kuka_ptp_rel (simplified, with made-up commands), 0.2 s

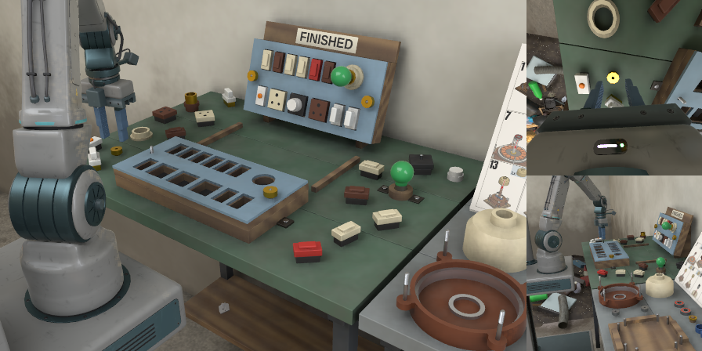R joints -30 17 15 116 -6 48 34, 373 289 51, -1 -1 -100, 24 -97 0, 40. Torso joints 398. Camera -325 -735 565, 67 58 -47, 64 -77 -4

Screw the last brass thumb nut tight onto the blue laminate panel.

PTP_REL {A1 -0.04, A2 0.81, A3 0.16, A4 -0.01, A5 -0.37, A6 -0.63, A7 -0.84}
